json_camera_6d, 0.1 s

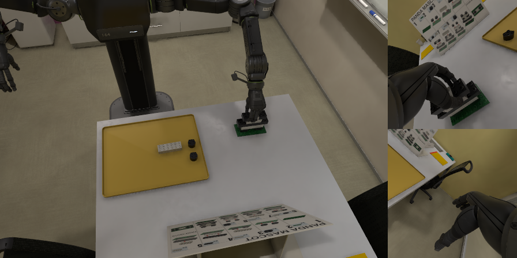R -602 -172 913, -1 58 82, 20 80 -56, 81, tips 13 -10 103, 18 89 104, 3 90 105, -11 90 102, -24 88 86. L 221 -56 1094, -8 59 81, -18 -80 57, 33, tips 13 -16 104, 20 -61 105, 6 -61 105, -8 -36 47, -18 -35 43. Base. Camera 1709, 1 -58 -81
{"right": {"position": [-0.602, -0.172, 0.913], "rotation": [0.980, -0.156, 0.125, 0.199, 0.801, -0.565], "gripper": 0.081, "thumb": [0.013, -0.010, 0.103], "index": [0.018, 0.089, 0.104], "middle": [0.003, 0.090, 0.105], "ring": [-0.011, 0.090, 0.102], "little": [-0.024, 0.088, 0.086]}, "left": {"position": [0.221, -0.056, 1.094], "rotation": [-0.980, 0.096, -0.172, -0.178, -0.805, 0.566], "gripper": 0.033, "thumb": [0.013, -0.016, 0.104], "index": [0.020, -0.061, 0.105], "middle": [0.006, -0.061, 0.105], "ring": [-0.008, -0.036, 0.047], "little": [-0.018, -0.035, 0.043]}, "base": [0.000, 0.000, 0.000]}

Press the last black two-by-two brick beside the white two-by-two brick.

{"right": {"position": [-0.602, -0.172, 0.913], "rotation": [0.980, -0.156, 0.125, 0.199, 0.801, -0.565], "gripper": 0.081, "thumb": [0.013, -0.010, 0.103], "index": [0.018, 0.089, 0.104], "middle": [0.003, 0.090, 0.105], "ring": [-0.011, 0.090, 0.102], "little": [-0.024, 0.088, 0.086]}, "left": {"position": [0.218, -0.070, 1.072], "rotation": [-0.980, 0.096, -0.171, -0.178, -0.804, 0.567], "gripper": 0.039, "thumb": [0.013, -0.013, 0.105], "index": [0.020, -0.065, 0.105], "middle": [0.006, -0.065, 0.105], "ring": [-0.008, -0.035, 0.051], "little": [-0.018, -0.034, 0.046]}, "base": [0.000, 0.000, 0.000]}
